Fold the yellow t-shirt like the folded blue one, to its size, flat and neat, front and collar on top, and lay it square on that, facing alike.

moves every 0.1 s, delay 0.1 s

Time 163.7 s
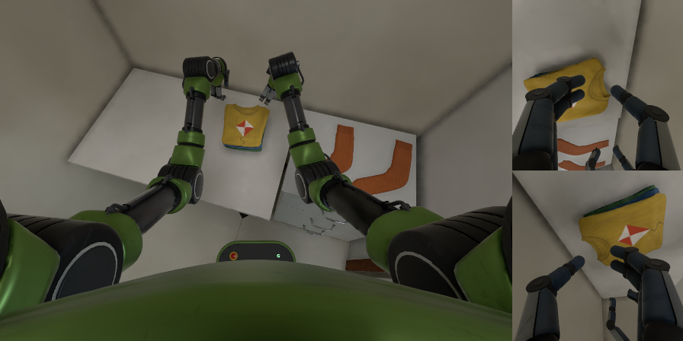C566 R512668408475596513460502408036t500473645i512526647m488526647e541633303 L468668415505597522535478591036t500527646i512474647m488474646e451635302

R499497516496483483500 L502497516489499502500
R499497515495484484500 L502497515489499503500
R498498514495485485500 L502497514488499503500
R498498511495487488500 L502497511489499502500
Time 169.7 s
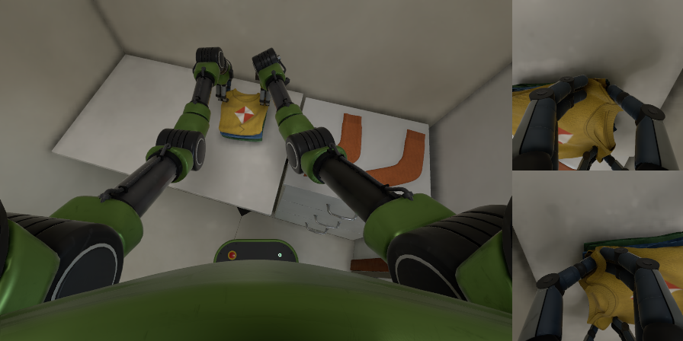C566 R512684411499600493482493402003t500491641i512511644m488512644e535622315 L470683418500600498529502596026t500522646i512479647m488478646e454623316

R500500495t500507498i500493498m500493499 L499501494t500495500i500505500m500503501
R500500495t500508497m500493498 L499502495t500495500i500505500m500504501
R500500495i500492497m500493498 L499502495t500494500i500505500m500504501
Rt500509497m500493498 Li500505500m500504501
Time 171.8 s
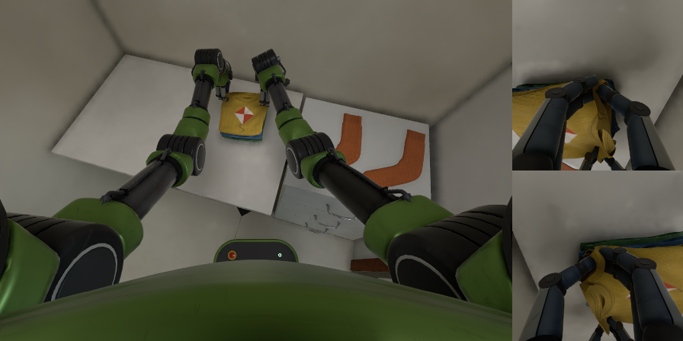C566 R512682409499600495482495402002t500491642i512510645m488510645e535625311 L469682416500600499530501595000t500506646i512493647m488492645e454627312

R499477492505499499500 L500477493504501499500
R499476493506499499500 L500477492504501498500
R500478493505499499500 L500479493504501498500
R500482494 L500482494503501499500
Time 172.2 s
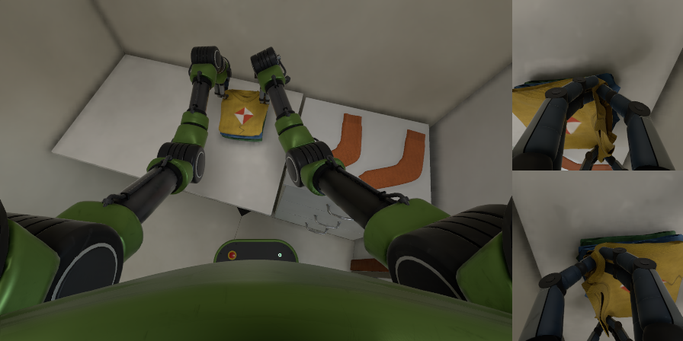C566 R511675407500600501483501401002t500491643i512510645m488510645e536629307 L469675414502600504531496595000t500506645i512493647m488492645e453631309

R500488496502500500500 L500487496
L500493497501501500500
R500496499501500500500
hold
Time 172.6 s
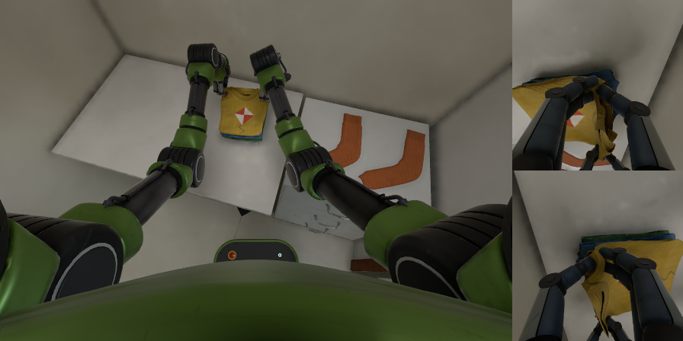C566 R511672406500600503483503401002t500491643i512510645m488510645e536630306 L469672413502600506532493595000t500506645i512493647m488492645e453632308

hold
hold
R501505500499500500500 L500504501499499500500
R501510502498501500500 L500509503498499501500
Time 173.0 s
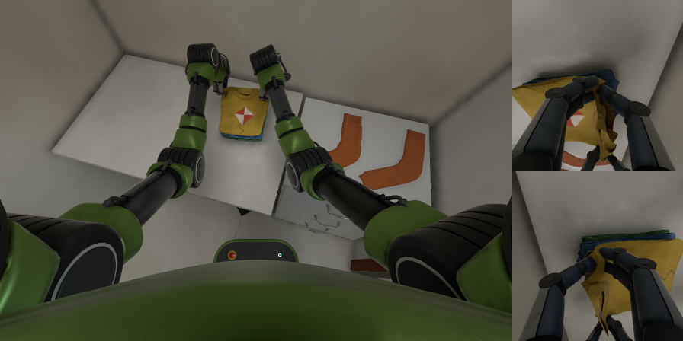C566 R511672406500600503483503401002t500491643i512510645m488510645e536631306 L469672413502600506532493595000t500506645i512493647m488492645e453632308

R502515504497501501500 L500514505497499501500
R502517505496501501500 L501516505496499501500
R502518505496501501500 L501516505496499501500
R501515504496501501500 L501515504497499501500t500483491
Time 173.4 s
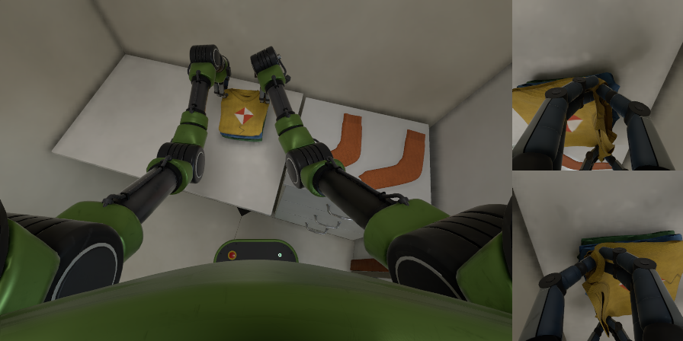C566 R512677408500600500482500402002t500491643i512510645m488510645e536629308 L469676415501600503531497595000t500506645i512493647m488492645e453629310

R501510502 L500510502498499501500t500488493i500511494m500507497
L500505501t500497498i500503498m500502500
R501501500 Lt500504500i500498499m500499501
Lt500505500i500497499m500498501
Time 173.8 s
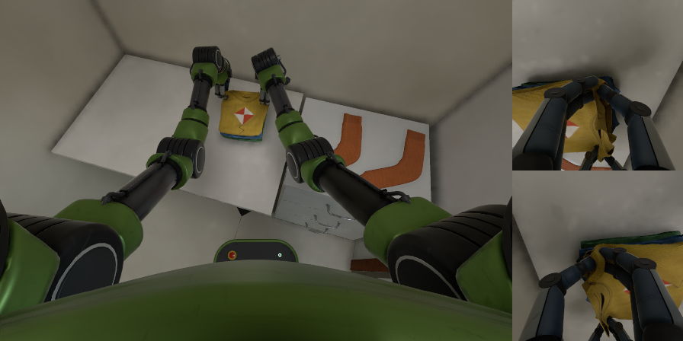C566 R512680409499600497482496402002t500491643i512510645m488510645e536626310 L469680416500600500530500595000t500508645i512492647m488491646e454627313

Lt500505500i500497500m500498501
Rt500509496i500491497m500492497 Lt500506500i500495500m500495501
Rt500507498i500493498m500494498 Lt500504500m500496500
Rt500505498i500495498m500496498 Lt500502500i500498500
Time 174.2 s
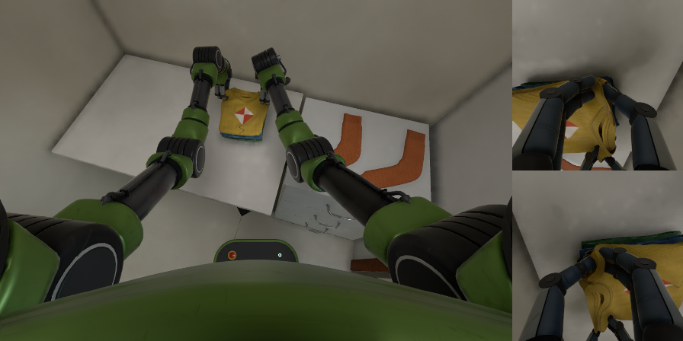C566 R512680409499600497482497402002t500491643i512510645m488510645e536626311 L469680416500600500530500595010t500514645i512487646m488488647e454627313

R500499499t500504499i500496499m500497499 Lm500499500
Rt500503499 Lt500502500i500497500m500497500
Rt500501500i500498499m500499500
Rt500496501i500502500m500503501 L501499500t500502500
Rt500493502i500505501m500505501
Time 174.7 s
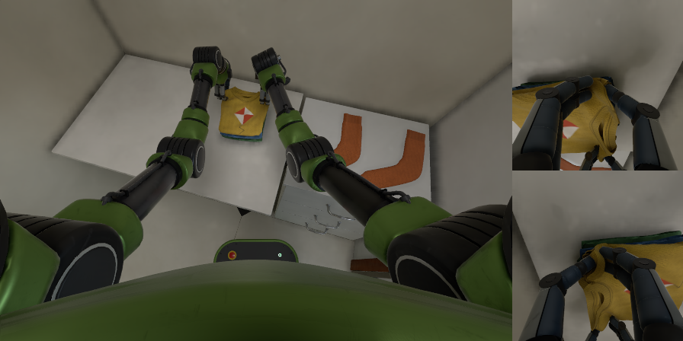C566 R512680409499600497482497402005t500490644i512511646m488512646e535626311 L469680416500600500530500595015t500517645i512484646m488485646e454627313

Rt500493502i500505501m500505501
Rt500494501 L500499499
Rt500496500i500504500m500503500 Lt500502500i500498500m500498500
R501499500
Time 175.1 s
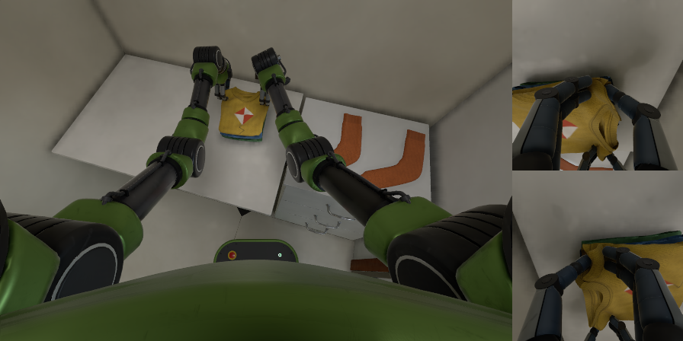C566 R512680409499600497482497402017t500482645i512516647m488516647e535626311 L469680416500600500530500595017t500517645i512484646m488484646e454626313

Rt500499500
hold
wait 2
R500500498t500501500i500499500m500499500 Lt500497499i500502499m500502499
R500500497t500506498i500495499m500495499 L500498498t500491497i500507498m500507498
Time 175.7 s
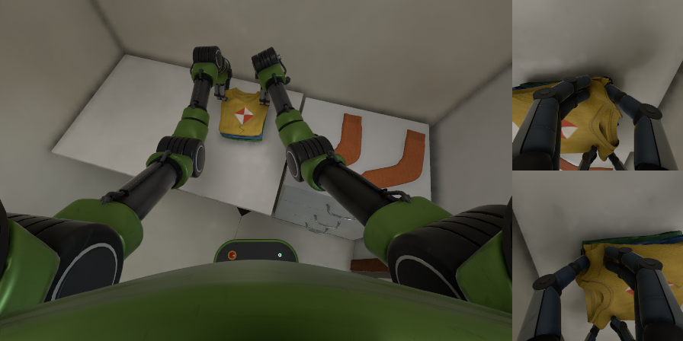C566 R512680409499600497482497402020t500481645i512518647m488518647e535626311 L469680416500600500530500595020t500519645i512482646m488483646e454626313

Rt500505500i500495500m500495500 L500498497t500485494i500511496m500511496
R500499496i500495500m500496500 L500498496t500485494i500512496m500511496
Rt500503501i500496500m500496500 L500498496i500509497m500509497
Rt500504500i500495500m500495500 Lt500493497i500507498
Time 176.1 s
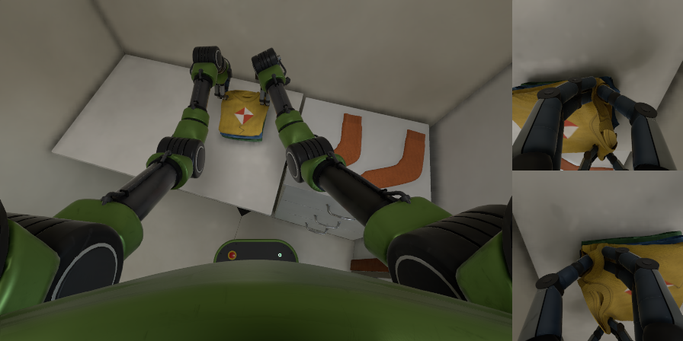C566 R512680409499600497482497402011t500485645i512513646m488513646e536626310 L469680416500600500530500595000t500506641i512491643m488491643e454627312

R500498498t500505500i500495500 Lm500507498
R500499498t500505500i500495500m500495500 Lt500493497i500507498
Rt500505500i500495500m500494500 Lt500492497m500507498
R500498498t500506500i500494500 L500498498
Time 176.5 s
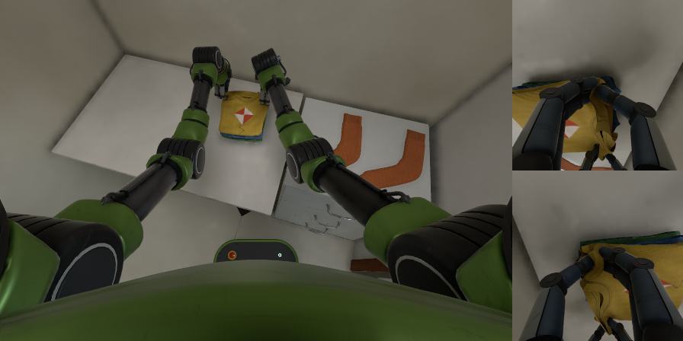C566 R512680408499600497482497402004t500489646i512510647m488510647e536627310 L469680415500600500530500595000t500507641i512492644m488492644e454627312

R500493497501500500500t500502499i500493499m500493499 L500493497501501500500
R500487496502499499500i500492499m500492499 L500487495502501499500t500491496i500508497m500508497
R500482494504499499500t500505498i500494498m500493498 L500482493504501499500
R499479493504499499500t500513495i500492496m500492496 L500479492504501499500
